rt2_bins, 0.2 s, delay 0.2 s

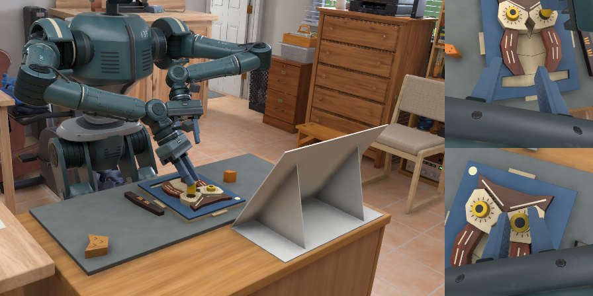R 517 -31 94, 51 29 -81, 50 -87 1, 23. L 383 57 149, 60 -18 -78, -30 -95 -1, 42. Base. Camera 1456 -781 633, -69 63 -35, 65 76 7

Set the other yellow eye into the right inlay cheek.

0 128 128 123 129 128 128 255 128 128 128 128 128 128 157 128 128 128
